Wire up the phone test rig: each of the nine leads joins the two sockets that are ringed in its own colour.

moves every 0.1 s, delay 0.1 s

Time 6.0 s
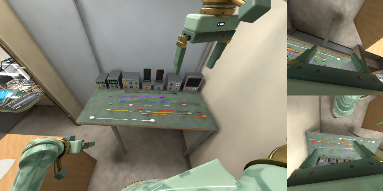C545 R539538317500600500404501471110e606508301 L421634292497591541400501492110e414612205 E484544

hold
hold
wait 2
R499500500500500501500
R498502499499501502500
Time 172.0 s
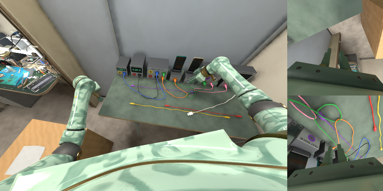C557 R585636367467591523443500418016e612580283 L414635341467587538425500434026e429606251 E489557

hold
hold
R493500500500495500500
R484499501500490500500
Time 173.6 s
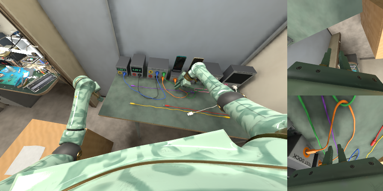C557 R565655369459591505489500401016e591585297 L414635341467587538425500434026e430606251 E489557

hold
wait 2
R500509498500501500500
R500517497500502500500
R500518497500502500500
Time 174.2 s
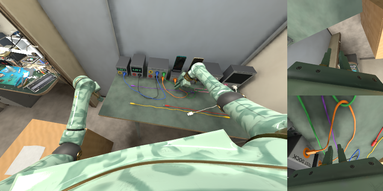C557 R565656369459591505488500401016e591585297 L414635341467587538425500434026e430606251 E489557

R500515498
R500512499500501500500
R500509500
hold
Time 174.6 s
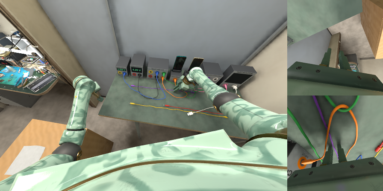C557 R565663368459591506486500401016e588586297 L414635341467587538425500434026e430606251 E489557

R501505500500500499496
hold
hold
hold
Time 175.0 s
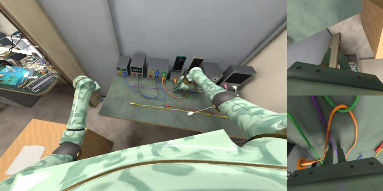C557 R565663368459591505486499401013e587586299 L415635341467587538425500434026e430606252 E489557

R501505501501500500487
hold
hold
hold
R501501502
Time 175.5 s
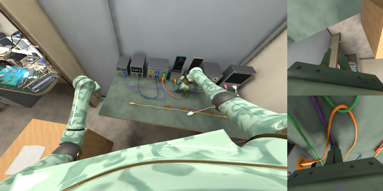C557 R565663368459591505486499401002e587586298 L415635341467587538425500434026e430606252 E489557

R501495502
R507490497500502499500
R517488486500504500500
R527492477500505500500
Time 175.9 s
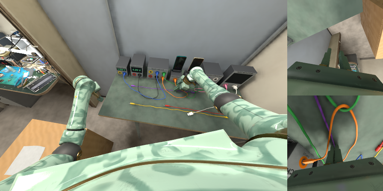C557 R566661367460591506485500401002e590587295 L414635341467587537425500434026e430606251 E489557

R533497474500505501500
R534499474499506501500
R535500473499507500500
R535500474500507500500
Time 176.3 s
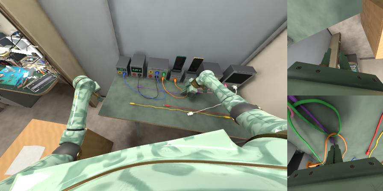C557 R579659358460591510477500403002e604588283 L414635341467587538425500434026e429606251 E489557

R536500474500506500500
R536500473500506500500
R537502471499507500500
R539502470499507500500
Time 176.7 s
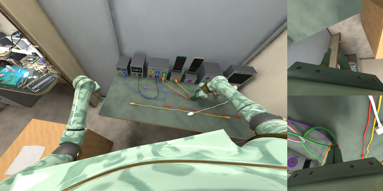C557 R593659347461591514468501405002e615586271 L415635341467587538425500434026e430606251 E489557

R537500472500506500500
R536500473499506499500
R536500474499507500500
R536500474500507500500
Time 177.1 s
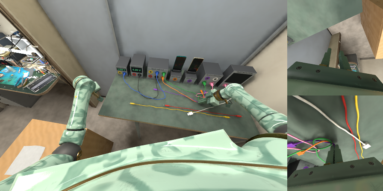C557 R609659336463591517458500409002e623580260 L414635341467587538425500434026e430606251 E489557

R536501474500507500500
R535501474500507500500
R535500474500506500500
R535500474500506500500
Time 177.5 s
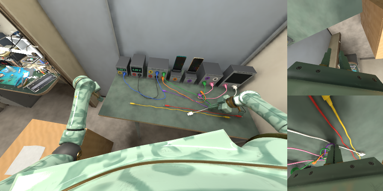C557 R624659325465591521449500414002e628576252 L414635341467587538425500434026e430606251 E489557

R535501474500507500500
R530504478500506500500
R518509487
R508509494499502499520
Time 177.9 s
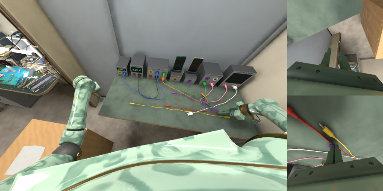C557 R638660315466591524442500419002e630574245 L414635341467587538425500434026e430606251 E489557

R502505498
R500502499
hold
R500497499500500500510
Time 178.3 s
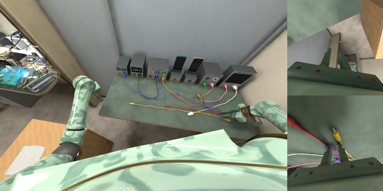C557 R640662313467591524440500420022e629575245 L415635341467587538425500434026e430606251 E489557

R500487499
R495475502500499500512
R488468507500498500500
R477473514500497500497
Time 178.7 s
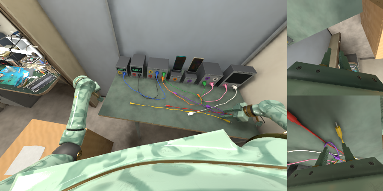C557 R640657313467591524440500420044e631571243 L414635341467587538425500434026e429606251 E489557

R465484522500497500500
R459493527500496500497
R457496528500496500500
R457496528500496501500
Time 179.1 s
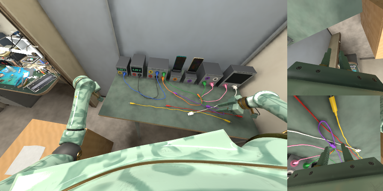C557 R627649322467592523444500417038e633566246 L414635341467587538425500434026e430606251 E489557

R458496528500496501500
R458495528500496500495
R458496528500496500500
R458496528500495500497
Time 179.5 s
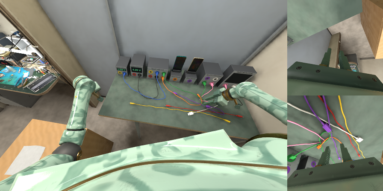C557 R609648334465591521449500414033e631569256 L414635341467587538425500434026e430606251 E489557

R457496528500496500500
R457496528500496500497
R457496529501496500500
R458496529501496500497
